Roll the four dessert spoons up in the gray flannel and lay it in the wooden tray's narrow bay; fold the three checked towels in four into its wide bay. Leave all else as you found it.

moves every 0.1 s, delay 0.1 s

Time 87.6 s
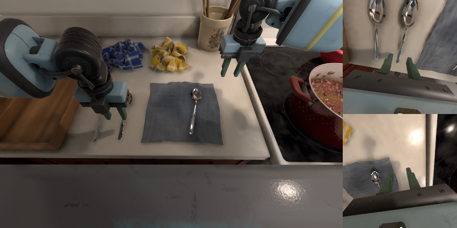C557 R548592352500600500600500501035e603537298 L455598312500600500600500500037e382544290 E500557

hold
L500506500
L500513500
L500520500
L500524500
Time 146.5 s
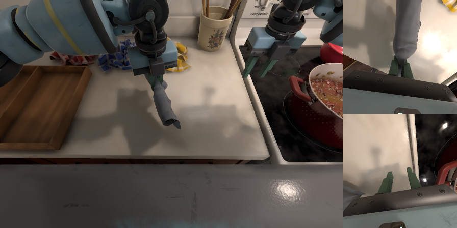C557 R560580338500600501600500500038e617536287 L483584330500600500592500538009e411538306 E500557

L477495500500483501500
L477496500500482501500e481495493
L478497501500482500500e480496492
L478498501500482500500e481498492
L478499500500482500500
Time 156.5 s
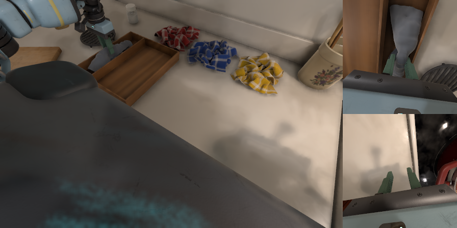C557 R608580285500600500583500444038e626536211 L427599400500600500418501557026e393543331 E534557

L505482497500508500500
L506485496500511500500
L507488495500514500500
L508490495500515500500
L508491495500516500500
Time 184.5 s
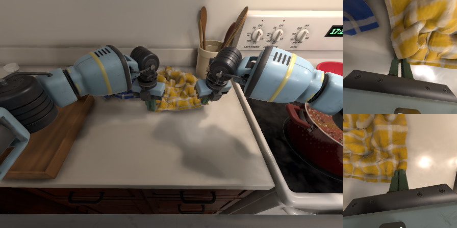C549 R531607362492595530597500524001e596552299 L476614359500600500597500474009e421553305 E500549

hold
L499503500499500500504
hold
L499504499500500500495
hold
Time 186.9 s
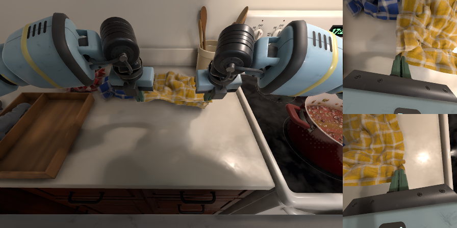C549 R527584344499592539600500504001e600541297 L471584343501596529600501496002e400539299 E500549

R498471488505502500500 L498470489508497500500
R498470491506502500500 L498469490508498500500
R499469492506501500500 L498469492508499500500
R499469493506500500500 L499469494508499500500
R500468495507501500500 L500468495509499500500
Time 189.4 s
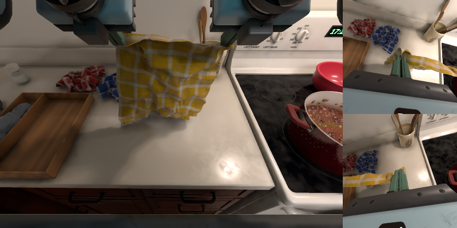C549 R526533332500571571600500500001e601512290 L470533332500571570600500500002e396513291 E500549

hold
hold
R501500501 L500500501
R504499506502500500500 L503499506502499500500
R507497512503500500500 L507497512504500500500
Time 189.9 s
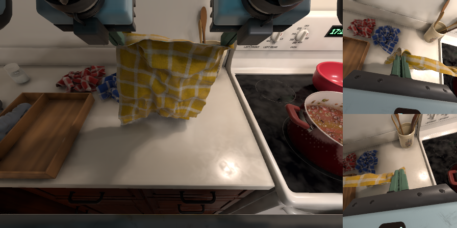C549 R526532333500571571600500500001e601513290 L470532333500571570600500501002e397513291 E500549

R512495519505500500500 L512495519506500500500
R515494525507501500500 L515493524507500500500
R514495527507500500500 L515494527507500500500
R512496528506500500500 L512496528506500500500
R509497529505500500500 L509498529505500500500
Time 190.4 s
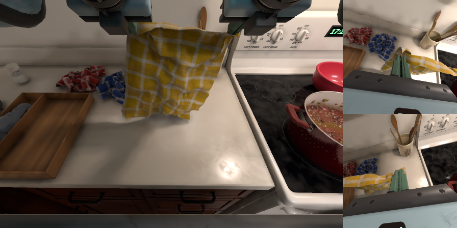C549 R532530343500563577600500500001e605516288 L476530343499564577600500501002e402513294 E500549

R506499530505500500500 L507500530505500499500
R506501531505500500500 L505501530505500499500
R505501530505500500500 L505500530505500500500
R505500530504500500500 L506500530504500500500
R505500529504500500500 L506500529504500500500
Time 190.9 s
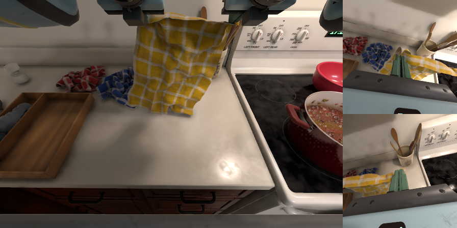C549 R536530361500556583600500500001e606520290 L480530362499556583600500501002e409516298 E500549

R505501528504500500500 L506501528504500500500
R505503525503500500500 L505503525504500500500
R504509511501500500500 L504509511501500500500
R502516495498500500500 L501517496497500500500
R501521485495500500500 L500521485495500500500
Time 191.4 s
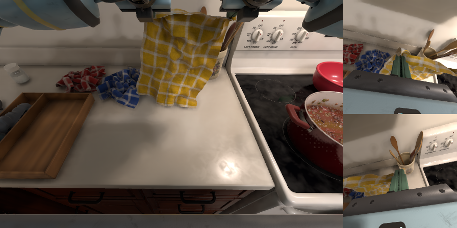C549 R539533372500553585600500500001e605524291 L483533372499553585600500501002e412519300 E500549

R500523480494500500500 L499523480493500500500
R500524478492500500500e506501496 L499524478492500500500
R500524478491500500500 L500524478491500500500
R500524477491501500500 L500524477491499500500
R500524477491501500500 L500523477491499500500
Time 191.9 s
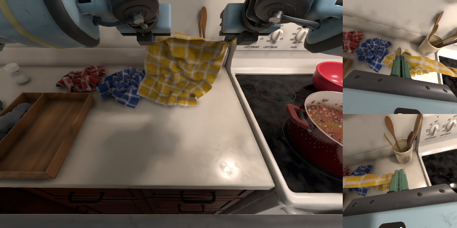C549 R539546361500564577600500500001e609526289 L483546361500564577600500500002e409523300 E500549

R500524478491500500500 L500524477491500500500
R500523478491500500500 L500524478491500500500
R500523477491500500500 L500523478491500500500
R500523477491500500500 L500523477491500500500
R501523478491500500500 L499523477491499500500
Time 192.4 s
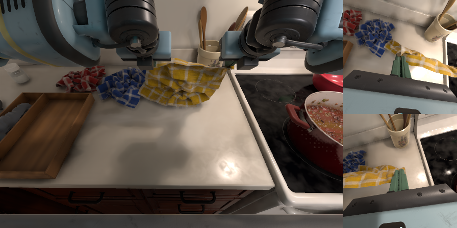C549 R539559348500576565600500500001e611530288 L483559349500576565600500500002e408527301 E500549

R501523478491500500500 L499523478491499500500
R500524477491500500500 L500523478491500500500
R499524477491500500500 L500523477491500500500
R500522478491500500500 L500523477491500500500
R501523477491501500500 L500523477491500500500
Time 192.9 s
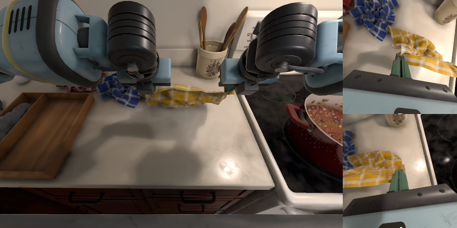C549 R539570337500585553600500500001e613533288 L483570337500585553600500501002e407531301 E500549

R500523477491500500500 L500522478491500500500
R500523477491500500500 L499523477491500500500
R500522477491500500500 L499523477491500501500
R500522477491500500500 L500522477491500501500
R500522477491500500500e502506499 L501522477491500500500
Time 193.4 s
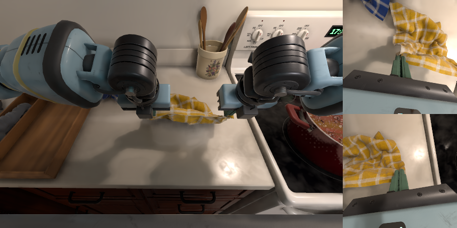C549 R539584323500593537600500500001e615539287 L483584323499593536600501500002e407539302 E500549

R500522477491500500500 L500522477492499500500
R500522477491500500500 L499522476491499500500
R500522476491500500500 L500521476491500500500
R500521476492500500500 L500521477492500500500
R500520476492500499500 L500521476492500500500
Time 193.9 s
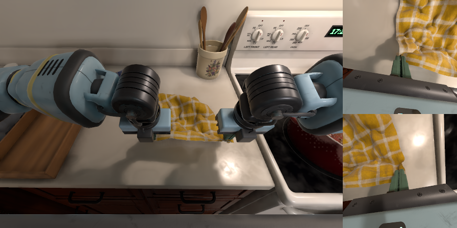C549 R539596311500598522600500500001e615543287 L483595311499598521600501501002e406545302 E500549

R500520475492500499500 L500520475492500500500
R500520476492500500500 L500520476492500500500
R501520476492501500500 L500520475492500500500
R501519476492501500500 L500519477492500500500
R500515481493500500500 L500515481494500500500e500509499
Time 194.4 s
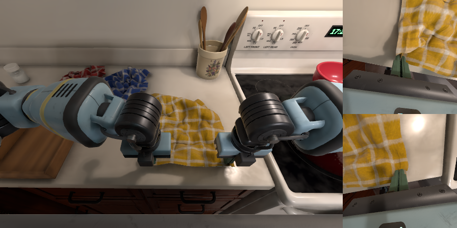C549 R539607297501600507600500500001e616549286 L483607297499600506600501500002e407554301 E500549

R499511487495500500500e500503499 L500511486496500500500e500505500
R499506493 L500506493497500500500
hold
hold
hold
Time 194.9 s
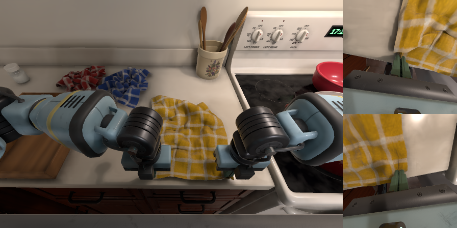C549 R539612291500600500600500499001e615552286 L483612291499600499600501500002e407557301 E500549

hold
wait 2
R501505500 L500504500
R501508499 L500508500
R500506500 L500506500
hold
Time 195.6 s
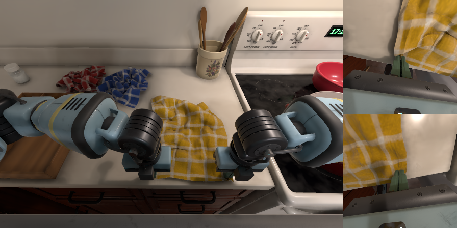C549 R539614291500600500600500499001e616553286 L483614291499600499600501500002e407558301 E500549

R500502500
L500501500
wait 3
R500501500
hold
L500502500
R500501500500500500510 L499501500500500500510
R502502500500500500506 L498501500500500500505
R503501500 L497501500500500500506
R503501500500500501505 L497501500
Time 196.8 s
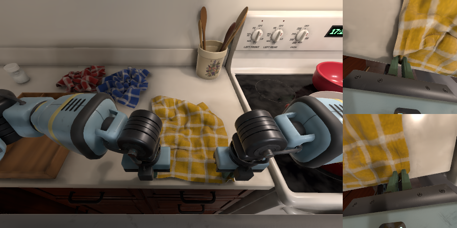C549 R540614291501600500600499499004e616553285 L482614291499600499600501500006e406558301 E500549

R503501500500500500510 L497501500500500500504
R504501500 L496501500
R504501501500500500505 L496502500500500500505
R504501501 L496502500
R503501500500500500506 L496501500500500501505
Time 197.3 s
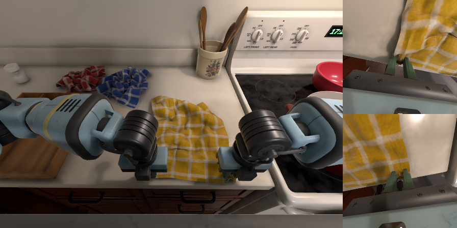C549 R541614291500600500600500499019e618553284 L481614291500600500600500500020e404558300 E500549

R503501500 L496501500
R504500500500500500505 L496502500500500500504
R504501500 L496502500
R503501501500500500504 L496502500500500500505
R503501501 L496501500
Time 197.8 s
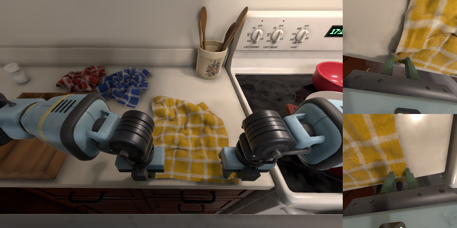C549 R543614291500600500600500499033e619553282 L479614291500600500600500500034e402558299 E500549

R503501501
L498502501
R501501500
hold
hold
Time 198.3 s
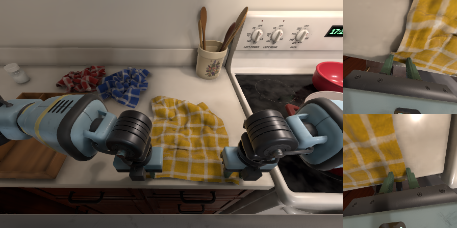C549 R544614291500600500600500499034e620553281 L478614291500600500600500500034e401558299 E500549

R501492501500499499500 L499493502
R501482504 L498484504500500501500
R503476512502499500500 L494477512501500501500
R507474520503500500500 L489475521503500501500
R510476528504500500500 L486479528505500500500
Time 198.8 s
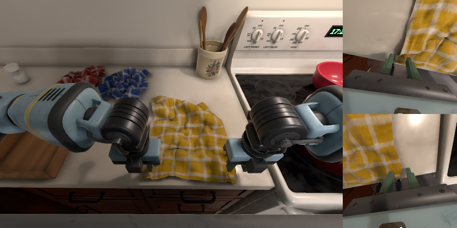C549 R545606295500600502600500501034e621549281 L476607295499600501600501500034e400554299 E500549

R511479533505500500500 L483483533505500500500
R512481535506500500500 L481485535505500500500
R512481535506500500497 L481485535506500500497
R512482535506500500500e501489498 L482485535506500500500
R512481535506500500500 L482484535506500500500
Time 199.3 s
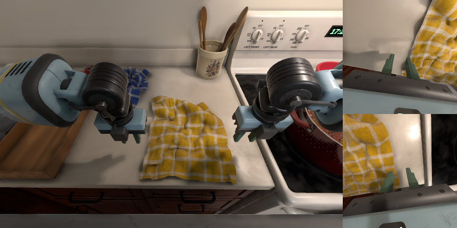C549 R552593315500599513600500500031e623542279 L465596315499599512600501500031e390546294 E500549

R512481535506500500500 L482484535506500500500
R512481535506500500500 L482485535506500500500
R512481535506500500500 L482485535506500500500
R511481534506500500500 L482485533505500500500
R509485527504500500500 L485487527504499500500
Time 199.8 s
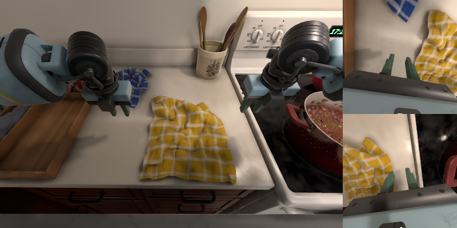C549 R558584333500597522600500500031e623539279 L456588333499598522600501500031e386543291 E500549

R507490519503500499500 L490492519503500500500
R504494510 L495496510502500500500
R501498503501500500500 L499499503
hold
hold
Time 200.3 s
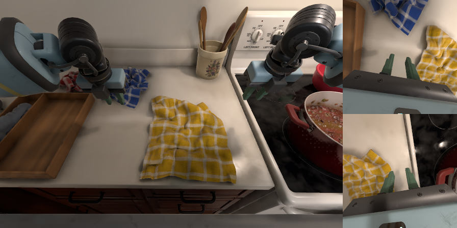C549 R561580340501597526600499500031e622538280 L452585340499597525600500501031e385542291 E500549

L500500500
R499501500500501500500 L500500500
R498502499500504500500 L503501499500496500500
R497503498499507501500 L506503499499492499500
R495505498498512502500 L509505499498488498500e508498506
R493507498498516502500e493498507 L511506499498485498500
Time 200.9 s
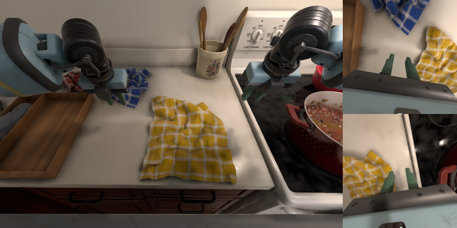C549 R560581340502597525600500492031e620539282 L453586340498597524600500509031e387542292 E500549

R492508498498517502500 L512506498498483498500
R492506498498517502500 L512506498498483498500
R493508497497517502500 L512507498498483498500
R493507498498517502500 L512506498498483498500
R492507498498517502500 L513506498498483498500
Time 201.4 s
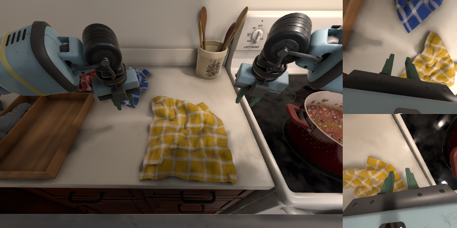C549 R555585338505598519592503460031e616539285 L460589339495598519591497540031e394543296 E500549

R492507497498517503500 L513506498498483498500
R492508497498517503500 L512506498497483498500
R492507497498517502500 L512506498497483497500
R492507497497517502500 L513506498498483497500
R492507498497517502500 L513506498498483498500
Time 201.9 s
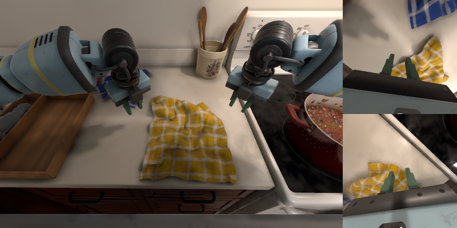C549 R551589337506599514574505432031e612541289 L467593338494599512573496568031e401545300 E500549

R492507498498517502500 L513506498498483498500
R492507497498517502500 L513506498498483498500
R492507497498517502500 L513506498498483498500
R492507498498517503500 L513506498498483498500
R491507498498516503500 L513507498498484497500
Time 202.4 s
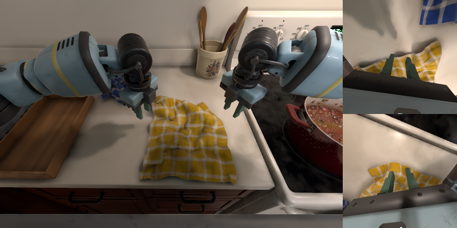C549 R547592335506600508550504414031e610543291 L474596337495600507549496587031e407548302 E500549

R491507497498516502500 L513507498498484497500
R491507497498517502500e495501504 L513506498498483498500
R492507498498517502500 L513506498498483498500
R492507498498516502500 L512507498498484498500
R492509498498515502500 L511507499498485498500
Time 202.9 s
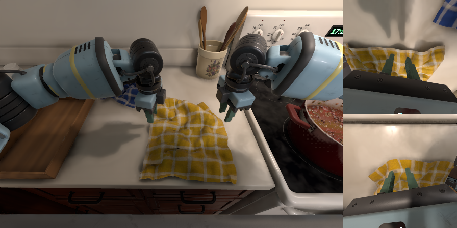C549 R542596334502600502517502401031e606545293 L482599335498600501516499599031e413551304 E500549

R494515498498512502500 L509512499498488498500
R496521499499508501500 L506517499499492499500
R498526500 L503522500
R500529500 L501524500
R500525500 L500521500500500499500
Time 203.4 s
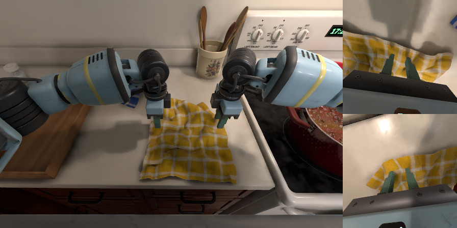C549 R539606333501600500501499400031e605550294 L485607335500600499500501600031e416556304 E500549

R500517500 L500514500
R500508500 L500508500
hold
hold
L500500500500500500497
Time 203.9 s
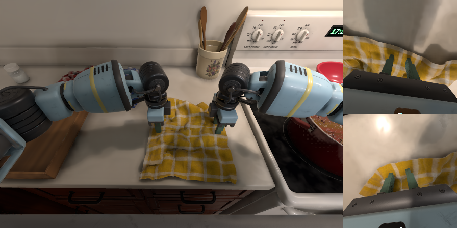C549 R539614333501600500501500400031e605553293 L485614335501600499500501600031e415559303 E500549

R500501500
L500501500500500500503
R500502500 L500502500
R500503500 L500503500
R500503500500500500496 L500503500500500500496
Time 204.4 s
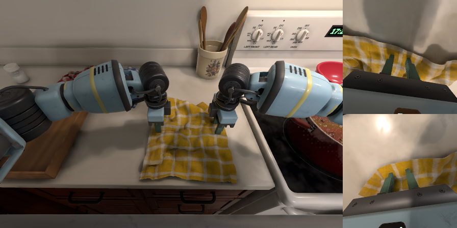C549 R539614333500600500501500400031e605554294 L485614335501600499500501600031e415559303 E500549

hold
R501503500 L499503500
L499503500499500500497
hold
hold
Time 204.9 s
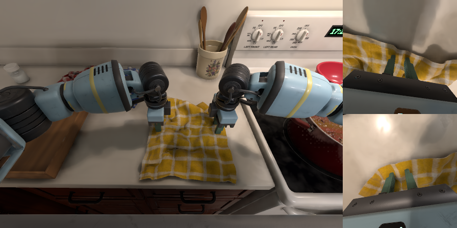C549 R540614333500600500501500400027e605554293 L485614335501600499500501600024e415559303 E500549

hold
R501502500 L500502500
hold
L500502500500500500503
hold
L499503500
R500503500 L500503500499500500497
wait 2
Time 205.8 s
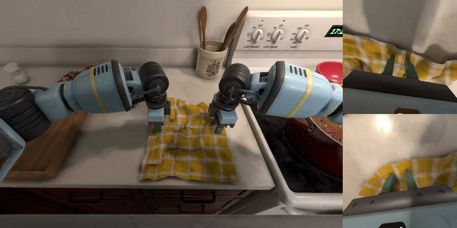C549 R539614333500600500501500400027e605554294 L485614335501600500500500600024e415559303 E500549

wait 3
R500502500
L499503500499500500503
hold
hold
R500503500 L500503500500500500497
hold
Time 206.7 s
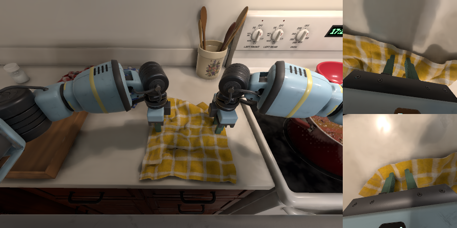C549 R539614333500600500501500400027e605554294 L485614335501600499500501600026e415559303 E500549

hold
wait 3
R500502500 L500503499499500500503
hold
hold
R500503500 L500503500499500500497
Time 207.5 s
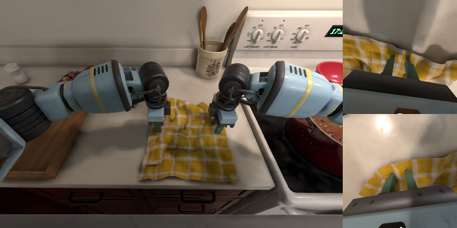C549 R539614333501600500501500400027e605554293 L485614335501600500500500600027e415559303 E500549

hold
hold
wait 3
R500502500 L500503500500500500503
hold
R500503500
